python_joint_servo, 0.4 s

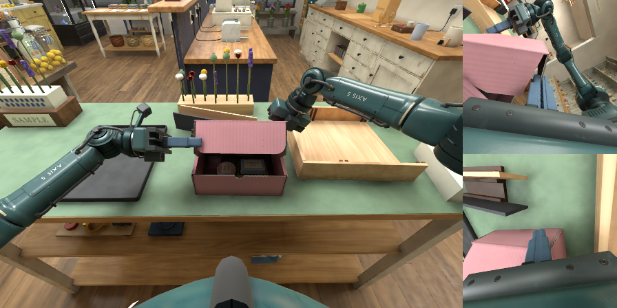R joints 85 29 -89 63 -75 68 32, 610 -120 71, 11 42 -90, 0 -90 -43, 0. L joints 39 44 -41 95 -40 58 -31, 465 80 168, -1 -100 0, -69 1 73, 2. Torso joints 361. Base. Head 0 42. Camera 112 0 455, 74 0 -67, 0 -100 0
right.servo_j([1.490, 0.505, -1.551, 1.104, -1.306, 1.192, 0.555])
right.gripper.move(0.000)
left.servo_j([0.687, 0.766, -0.715, 1.661, -0.693, 1.020, -0.549])
left.gripper.move(0.002)
torso.move(0.361)
base.move(0.000, 0.000, 0.000)
head.move(0.001, 0.739)

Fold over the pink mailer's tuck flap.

right.servo_j([1.490, 0.504, -1.551, 1.104, -1.306, 1.192, 0.557])
left.servo_j([0.731, 0.831, -0.780, 1.726, -0.628, 0.950, -0.203])
left.gripper.move(0.000)
head.move(0.004, 0.739)
